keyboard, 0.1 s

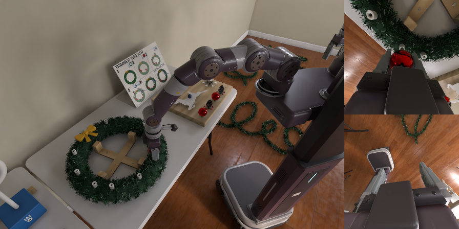R 947 586 1104, 0 100 0, 96 0 27, 94. L -73 762 547, 0 100 0, -10 0 100, 56. Base. Camera 1652, 0 70 72, 100 0 0

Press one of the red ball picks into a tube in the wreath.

L> a2 w1 x10
